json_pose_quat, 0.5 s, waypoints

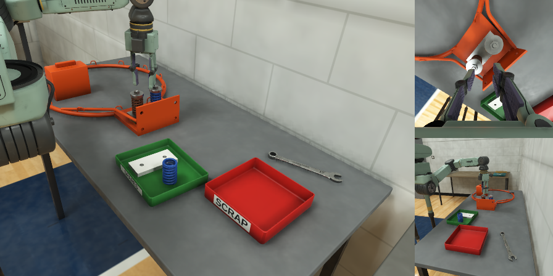R 627 222 156, 0 0 -100, 66 -75 0, 38. Base. Camera 150 -565 536, 59 60 -54, 74 -67 7
{"arm": {"position": [0.627, 0.222, 0.156], "rotation": [0.000, 0.935, 0.354, 0.001], "gripper": 0.038}, "base": [0.000, 0.000, 0.000]}

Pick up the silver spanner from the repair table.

{"arm": {"position": [0.638, 0.200, 0.174], "rotation": [0.001, 0.919, 0.394, 0.002]}}
